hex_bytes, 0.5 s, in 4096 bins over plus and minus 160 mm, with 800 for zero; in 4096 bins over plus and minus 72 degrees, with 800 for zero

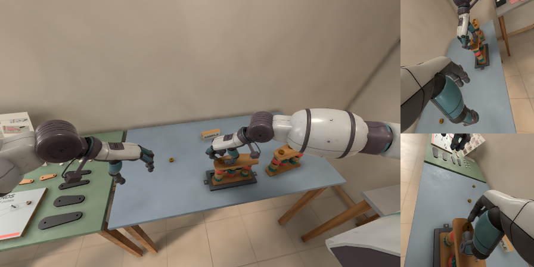R 93 579 420, 1 100 0, -93 1 36, 15, tips 24 33 133, 26 83 135, 9 54 90. L -233 500 310, 0 100 0, -81 0 -59, 79, tips 22 -8 153, 34 -107 155, 9 -108 155. Camera 1528, 0 70 72, 100 0 0

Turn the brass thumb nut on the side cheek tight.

80A81E8058037F73CFE0E800800800800800800800800800801800800800800800567800800800800800800800800800
